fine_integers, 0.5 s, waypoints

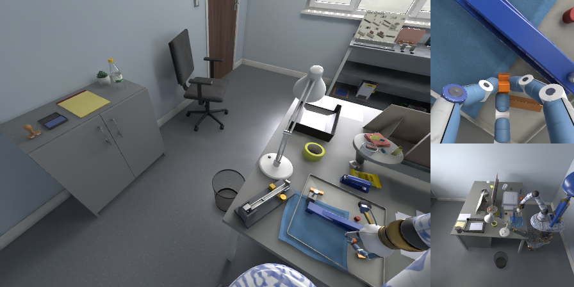R 441 -125 49, 16 11 -98, 12 -99 -9, 10, tips 0 -12 147, 13 8 147, -10 6 146. Base. Head 31 46. Camera 9 193 764, 59 36 -72, 52 -85 0
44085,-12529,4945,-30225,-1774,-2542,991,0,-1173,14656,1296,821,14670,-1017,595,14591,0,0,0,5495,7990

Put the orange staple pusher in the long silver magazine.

44119,-12385,9325,-30213,-1896,-2507,0,0,-86,14134,-103,-278,13770,176,-17,13892,6,-2,2,5492,7990
